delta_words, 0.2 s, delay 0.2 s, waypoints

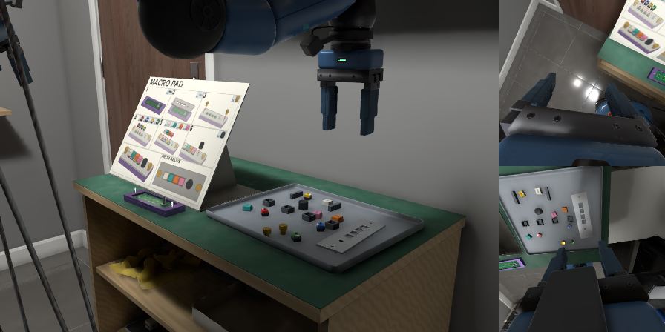R 166 118 723, 2 100 2, 73 0 -68, 62. L -543 41 995, 0 88 47, 87 24 -43, 94. Camera 329, 0 25 97, 100 0 0

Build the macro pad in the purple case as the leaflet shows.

R right 3 down 5 near 10 tipnear 1 L left 1 tipaway 0
